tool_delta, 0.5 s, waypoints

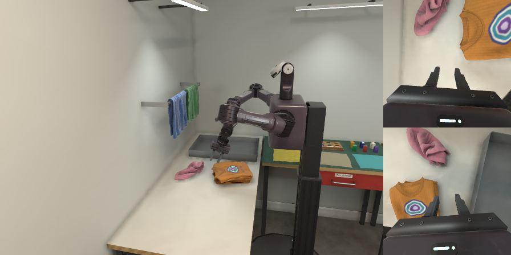R 195 708 1852, -30 95 3, 1 -2 100, 40. L 117 721 1570, -35 93 9, 94 35 -5, 37. Base. Camera 1713, -1 31 95, 100 4 0

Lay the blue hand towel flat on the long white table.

R504497500500503513500 L499496500503501501500 B500500500
